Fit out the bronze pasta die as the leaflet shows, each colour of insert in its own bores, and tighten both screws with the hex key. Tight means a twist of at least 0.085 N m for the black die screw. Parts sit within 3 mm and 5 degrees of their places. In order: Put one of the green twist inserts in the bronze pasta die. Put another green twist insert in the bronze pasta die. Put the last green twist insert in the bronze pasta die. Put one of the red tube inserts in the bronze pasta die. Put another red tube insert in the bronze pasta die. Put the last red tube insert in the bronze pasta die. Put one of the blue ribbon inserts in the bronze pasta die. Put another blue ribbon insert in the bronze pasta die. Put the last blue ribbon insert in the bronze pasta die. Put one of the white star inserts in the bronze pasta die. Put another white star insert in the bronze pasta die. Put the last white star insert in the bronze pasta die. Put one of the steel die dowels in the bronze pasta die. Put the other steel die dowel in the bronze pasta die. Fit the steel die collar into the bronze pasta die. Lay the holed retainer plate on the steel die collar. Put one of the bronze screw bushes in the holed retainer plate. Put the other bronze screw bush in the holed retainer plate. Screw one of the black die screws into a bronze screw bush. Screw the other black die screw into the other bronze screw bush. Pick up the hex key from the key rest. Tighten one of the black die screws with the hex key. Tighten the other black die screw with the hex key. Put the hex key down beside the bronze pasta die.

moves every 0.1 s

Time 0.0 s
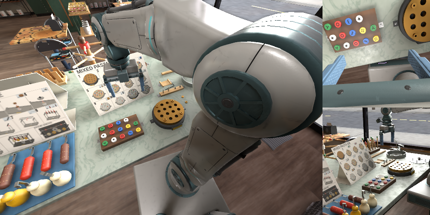C550 R466584339500600501596500530110e524517274

R500500500500500500460
R500506500500497500460
R499515500500492500460
R498528501500485500460
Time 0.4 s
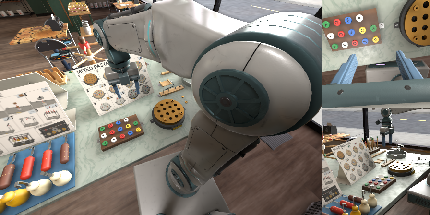C550 R466588339500600501593500538053e524517274

R497542501500477500500
R496552500500472500500
R496555500500470500500
R497555501500470500500
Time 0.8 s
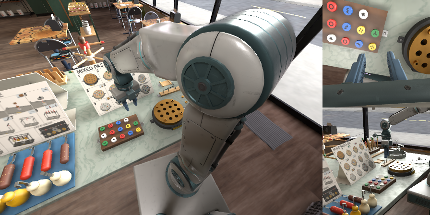C550 R464611340500600500569500573037e520518279

R497555501500470500500
R497551500500472500500
R497546500500476501500
R498538500500484501500
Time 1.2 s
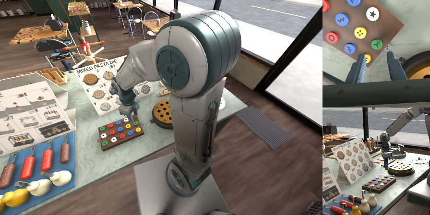C550 R463633340500600500536500593037e512520290

R499529500
R500517500500499500500
R500506500
hold
